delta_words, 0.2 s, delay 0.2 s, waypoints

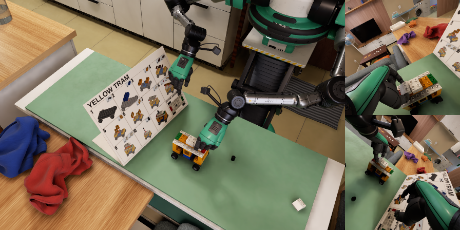R 43 821 789, 0 100 1, -53 1 -85, 23, tips 15 20 124, 15 73 126, 7 44 74, -10 40 66, -21 39 60. L 102 881 562, -22 97 12, 52 1 85, 15, tips 15 -26 124, 15 -67 125, 7 -45 63, -10 -43 56, -22 -42 51. Base. Camera 1017, 0 78 62, 100 0 0

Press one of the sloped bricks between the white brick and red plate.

R right 0 close 1t500501500i500500500m500500500r500500500l500500499 L left 2 up 1 away 3 tipaway 1 close 15t502479493i503520493m500500500r501501500l501501501 B501500500
